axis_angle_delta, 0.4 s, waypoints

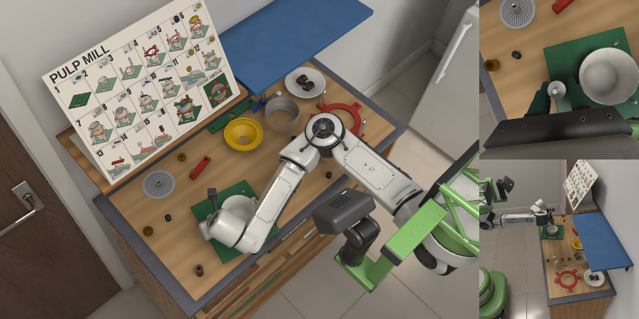R 819 267 76, 46 -14 -88, -28 -96 1, 36. Base. Camera 341 601 1359, 39 -36 -85, -68 -74 0

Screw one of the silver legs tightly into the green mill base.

position: 0.1 0.0 0.7; rotation: 0.30 0.95 0.00 27.4
